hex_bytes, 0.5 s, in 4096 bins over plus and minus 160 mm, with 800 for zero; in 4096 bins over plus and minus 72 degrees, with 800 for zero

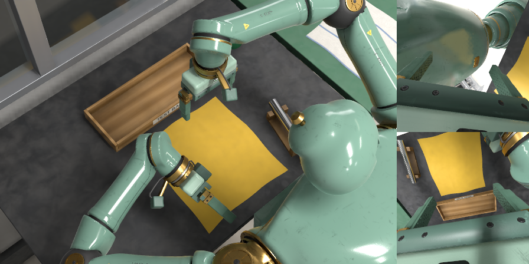R 51 1033 679, 0 100 0, -77 0 -64, 110. L 90 1190 487, 73 53 -43, -22 78 59, 110. Base. Camera 1363, 3 87 50, 100 -3 0

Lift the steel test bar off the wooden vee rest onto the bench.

800800800800800800000954ADF8BD542981786000800800800
